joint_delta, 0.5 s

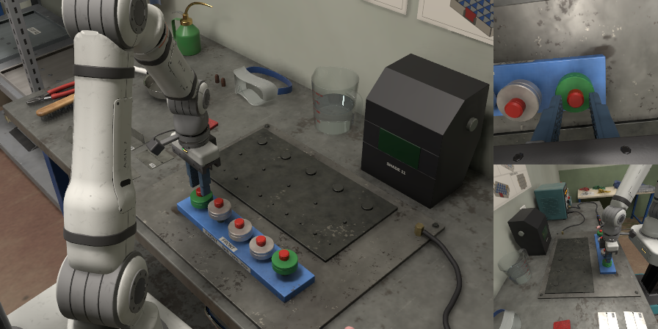R joints -29 20 125 0 35 35, 423 202 986, 0 0 -100, 11 99 0, 30. Torso joints 559. Base. Camera -208 -612 1823, 55 57 -61, 69 -72 -5

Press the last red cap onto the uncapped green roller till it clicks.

R486387473500641515500
